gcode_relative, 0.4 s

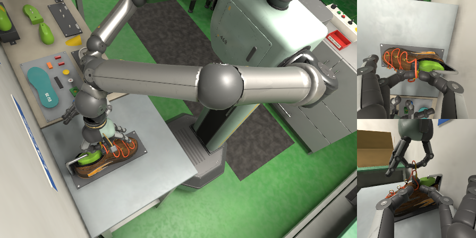R 590 -91 972, 32 95 -6, 95 -31 8, 12, tips 0 -15 144, 23 102 129, 0 14 147, -23 102 129. L 621 18 988, 0 14 -99, 100 1 0, 2, tips 0 12 129, 23 -84 142, 0 -7 131, -23 -89 140. Base. Camera 713 324 1779, -41 -30 -86, -82 54 20

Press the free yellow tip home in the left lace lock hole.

T1 G91 G1 X0.0 Y0.0 Z0.0 A0.0 B0.0 C0.0 S12.3
T2 G91 G1 X-4.0 Y1.0 Z-6.4 A-0.1 B3.4 C0.0 S0.0
